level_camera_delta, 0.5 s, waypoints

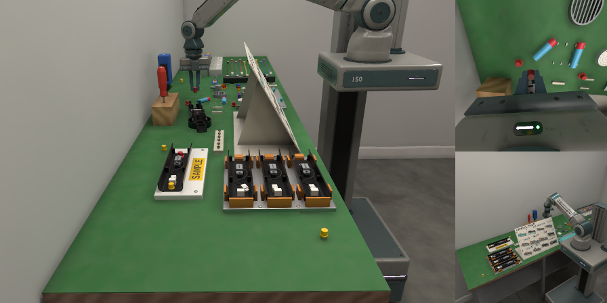R -137 371 1486, -1 100 0, 99 1 16, 12. Base. Camera 446, -1 40 91, 100 1 0

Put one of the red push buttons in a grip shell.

R583498452500504500488 B500500500
